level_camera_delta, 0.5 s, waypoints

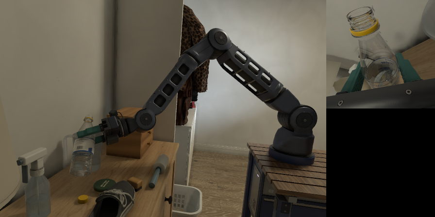R -261 236 711, -88 24 -40, -12 71 69, 58. Camera 406, 1 16 99, 100 -6 0

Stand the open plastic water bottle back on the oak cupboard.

R577480556569493514496
